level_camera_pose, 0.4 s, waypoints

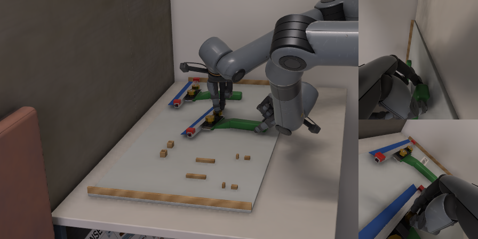R 84 595 1642, 1 100 4, 21 -4 98, 5, tips 17 36 124, 24 58 125, 6 57 124, -13 40 67. L 198 625 1553, -62 72 32, -28 18 -94, 10, tips 14 -28 123, 25 -64 125, 6 -45 63, -14 -43 56. Camera 650, -2 36 93, 100 5 0
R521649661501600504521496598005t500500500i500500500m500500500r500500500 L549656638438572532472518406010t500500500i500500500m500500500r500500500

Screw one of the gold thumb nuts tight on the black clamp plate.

R520648661499600504499496600010t502499500i500502500m500506503 L549658638438572531472517405000t507472490i498529487
